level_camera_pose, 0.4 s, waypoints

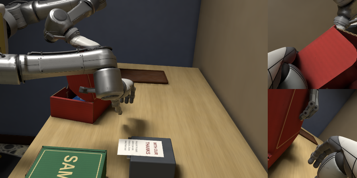R -18 408 931, 12 91 41, 25 -42 87, 38, tips 14 24 134, 25 78 135, 7 78 135, -11 78 131. L -127 327 1030, 23 97 -7, -94 24 26, 58, tips 11 -6 134, 25 -80 134, 6 -80 133, -11 -80 131. Base. Camera 473, 2 35 94, 100 -6 0
R495602483512591541525458587038t500500500i500500500m500500500r500500500 L468582507523597493406524526058t500500500i500500500m500500500r500500500 B500500500

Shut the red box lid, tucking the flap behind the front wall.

R496602483511591541525458587038 L468583508517598495405518526056t501495501i499497502m500494502r500498500
